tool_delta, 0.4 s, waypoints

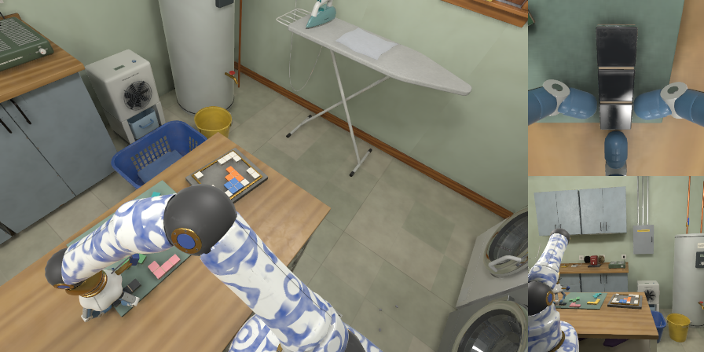R -307 791 174, 2 100 0, 34 -1 -94, 30, tips 0 -24 132, 20 12 132, -19 11 132. Base. Camera 805, 8 79 61, 100 -9 0

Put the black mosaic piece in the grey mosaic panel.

R501500501500500500492t500501500i499499500m507497500
